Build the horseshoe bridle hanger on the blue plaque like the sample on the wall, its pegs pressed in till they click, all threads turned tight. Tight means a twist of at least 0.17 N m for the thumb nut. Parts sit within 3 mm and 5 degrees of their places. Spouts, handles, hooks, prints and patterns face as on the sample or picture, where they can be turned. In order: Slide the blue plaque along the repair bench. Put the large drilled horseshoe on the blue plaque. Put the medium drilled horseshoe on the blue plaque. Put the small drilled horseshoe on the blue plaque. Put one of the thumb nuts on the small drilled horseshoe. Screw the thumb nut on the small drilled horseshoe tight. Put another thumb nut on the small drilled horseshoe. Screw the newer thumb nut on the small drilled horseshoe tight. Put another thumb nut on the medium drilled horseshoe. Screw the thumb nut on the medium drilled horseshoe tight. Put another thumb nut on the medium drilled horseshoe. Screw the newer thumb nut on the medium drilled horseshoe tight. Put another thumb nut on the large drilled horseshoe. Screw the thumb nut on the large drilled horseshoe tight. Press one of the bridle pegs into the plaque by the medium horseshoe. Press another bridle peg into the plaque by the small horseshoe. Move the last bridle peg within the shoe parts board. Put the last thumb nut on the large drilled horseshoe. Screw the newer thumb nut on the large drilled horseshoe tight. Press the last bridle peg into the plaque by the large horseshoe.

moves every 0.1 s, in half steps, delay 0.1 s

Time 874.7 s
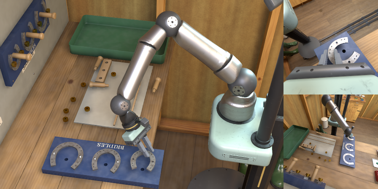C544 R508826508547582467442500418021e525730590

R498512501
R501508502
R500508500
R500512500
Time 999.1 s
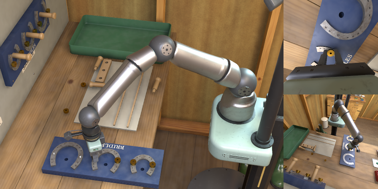C544 R454831508500600500489500599024e520734557

R500500500500608500500
R500500500500608500500
R500500500500606500500
R500500500500606500500
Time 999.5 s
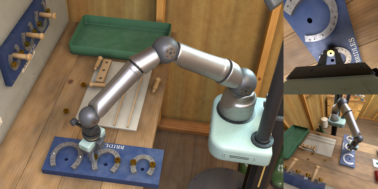C544 R454831508500600500567500575024e522731551

R500500500500608500500
R500500500500608500500
R500500500500608500500
R500500500500608500500
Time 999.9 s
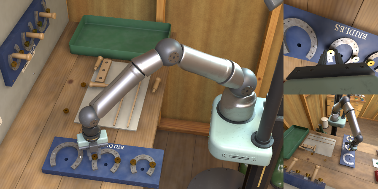C544 R454831508500600500600500501024e525730545

R500500500500608500500
R500500500500608500500
R500500500500608500500
R500500500500608500500
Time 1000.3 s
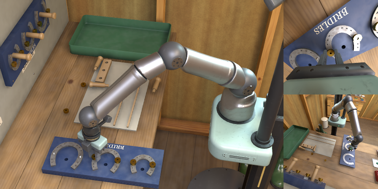C544 R454831508500600500560500420024e527729538

R500500500500608500500
R500500500500608500500
R500500500500608500500
R500500500500608500500e513506463
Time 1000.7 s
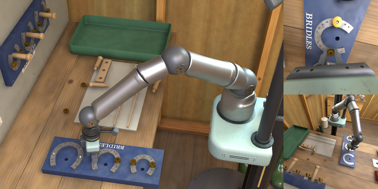C544 R454831508500600500480500402024e530729532

R500500500500608500500
R500500500500608500500
R500500500500608500500
R500500500500608500500
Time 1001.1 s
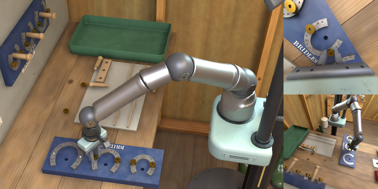C544 R454831508500600500420500440024e533731525

R500500500500608500500
R500500500500608500500
R500500500500608500500
R500500500500608500500
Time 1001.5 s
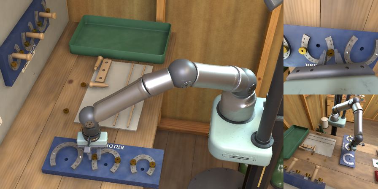C544 R454831508500600500402500520024e535733519

R500500500500608500500
R500500500500608500500
R500500500500608500500
R500500500500600500500
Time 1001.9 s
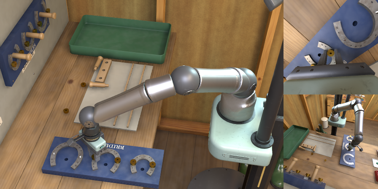C544 R454831508500600500449500586024e537736513

R500500500500562500500
hold
hold
R500500500500500500500
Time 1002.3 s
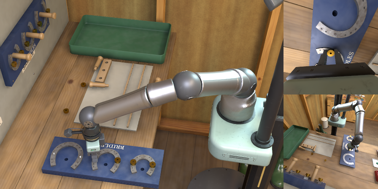C544 R454831508499600500485500599024e537738511

hold
R500500500500500500510
hold
hold
hold
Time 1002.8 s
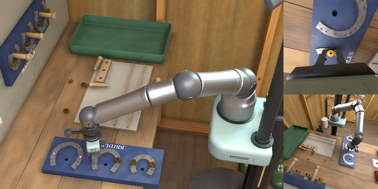C544 R454831508499600500485500599034e537738511

R500500500500492500500
R500500500502454499500e497498505
R500500500502412499500
R500500500500394500500
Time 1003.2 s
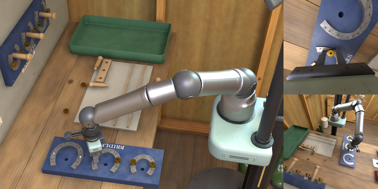C544 R454831508500600500451499587034e537737513

R501500502500392500500
R500500500500392500500
R500500500499392498500
R500500500499392498500
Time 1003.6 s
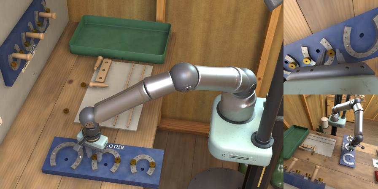C544 R454831508500600500401500512034e534733520

R500500500500392500500e492490523
R500500500500392500500
R500500500500392500500
R500500500500394500500
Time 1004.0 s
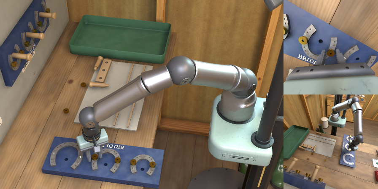C544 R454831508500600500418500442034e532731525

R500500500500394500500
R500500500500392500500
R500500500500392500500
R500498500499392498500
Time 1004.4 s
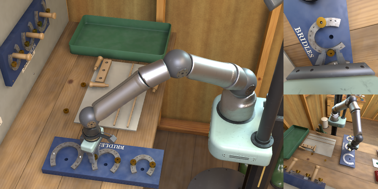C544 R454831508499600500487500401034e530729532

R500500500499392498500
R500500500500392500500
R500500500500392500500
R501500502500392500500
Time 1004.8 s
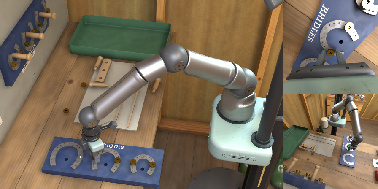C544 R454831508500600500565500424034e527729539

R501502502500392500500
R500500500500392500500e491502521
R499500498500392500500
R501500498500392500500
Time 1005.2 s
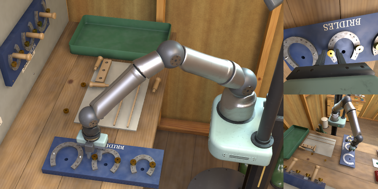C544 R454831508500600500600500498034e525730545

R501500502500392500500
R500500500500392500500
R500500500500392500500
R500500500500392500500
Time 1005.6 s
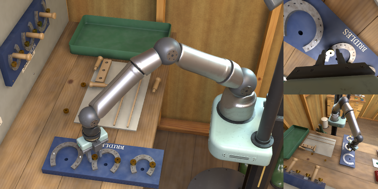C544 R454831508500600500568500573034e522731551

R500500500500394500500
R500500500500394500500
R500502500500392500500
R500502500500390500500
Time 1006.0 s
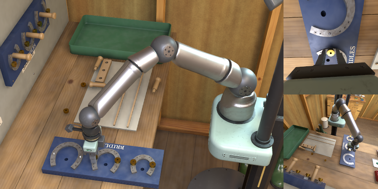C544 R454831508500600500492500600034e519734557

R500500500500400500500
R500500500500440500500
R500500500499480498500
hold
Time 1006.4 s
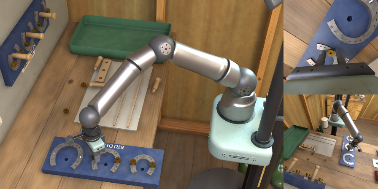C544 R454831508500600500446500584034e518736561

R500500500500500500466
R500500500
hold
hold
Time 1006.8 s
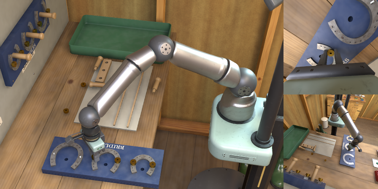C544 R454831508500600500446500584022e518736561

R500500500500508500500
R500500500500548500500
R500500500500588500500
R500500500500604500500
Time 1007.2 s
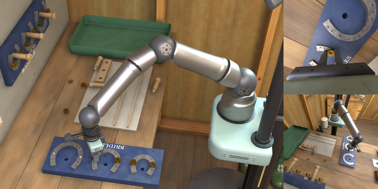C544 R454831508500600500479500598022e519735558

R500500500500608500500
R500500500500608500500
R500500500500608500500
R500500500501608502500
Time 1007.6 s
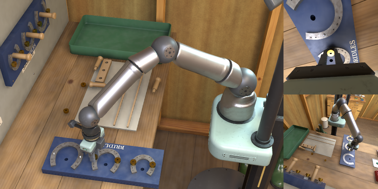C544 R454831508500600500558500581022e521732553

R500500500500608500500
R500500500500608500500
R500500500502608499500
R500500500502608499500
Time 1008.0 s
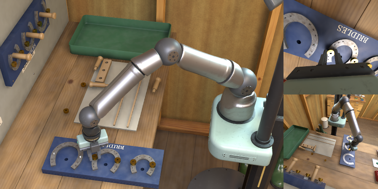C544 R454831508500600500599500511022e524730546

R500500500500608500500
R500500500500608500500
R500500500500608500500
R500500500500608500500
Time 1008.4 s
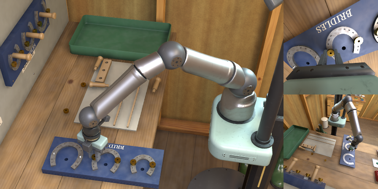C544 R454831508500600500567500426022e527729540

R500500500500608500500
R500500500500608500500e513502463
R500500500500608500500
R500500500500608500500
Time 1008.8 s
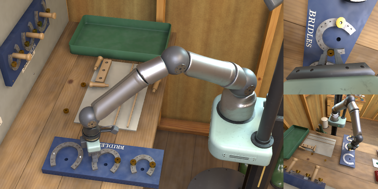C544 R454831508500600500501500400022e529729533

R500500500500608500500
R500500500500608500500
R500500500500608500500
R500500500500608500500
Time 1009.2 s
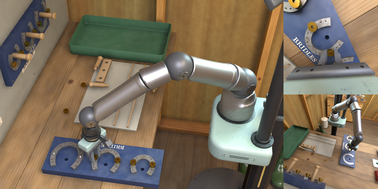C544 R454831508500600500426500433022e532731526

R500500500500608500500
R500500500500606500500
R500500500500608500500
R500500500500608500500
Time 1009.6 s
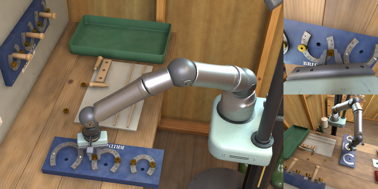C544 R454831508500600500400500510022e534733520

R500500500500608500500
R500500500500608500500
R500500500500608500500
R500500500500608500500e510522468
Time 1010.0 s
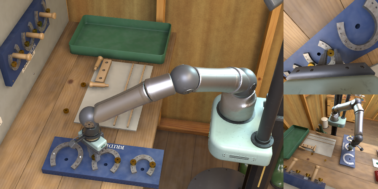C544 R454831508500600500441500581022e536736515

R500500500500600500500
R500500500500562500500
hold
hold
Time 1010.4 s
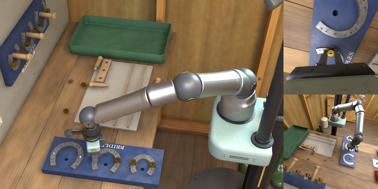C544 R454831508500600500485500599022e538738511

hold
R500500500500500500511
hold
hold
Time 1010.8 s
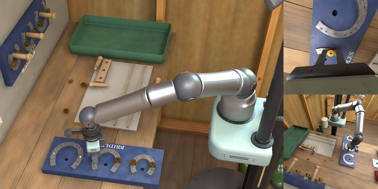C544 R454831508500600500485500599033e538738511

hold
R500500500500476500500
R500500500502430499500
R499500502502400499500
R500500500500394500500
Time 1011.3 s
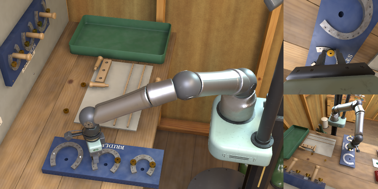C544 R454831508500600501443499582033e537736514

R500500500500392500500
R500500500500392500500
R500500500499392498500
R500498500499392498500
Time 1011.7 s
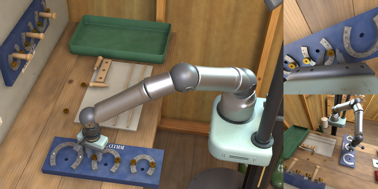C544 R454831508500600500401500513033e534733520

R500500500500392500500
R500500500500392500500
R500500500500392500500e492492523
R500500500500392500500
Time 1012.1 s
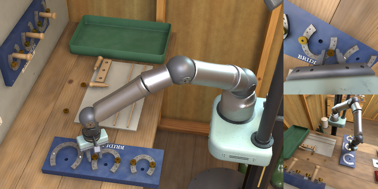C544 R453831508500600500418500443033e532731526

R502502499500392500500
R500500500500392500500
R500498500499392498500
R500500500499392498500
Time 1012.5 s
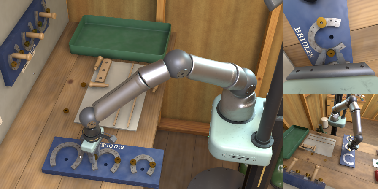C544 R454831508499600500488500401033e529729533

R500500500500392500500
R500500500500394500500
R500500500500392500500
R500502500500392500500
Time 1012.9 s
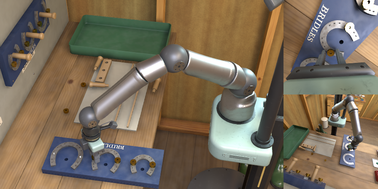C544 R454831508500600500565500424033e527729540

R500500500500392500500
R500500500500392500500
R500500500500392500500
R500500500500392500500
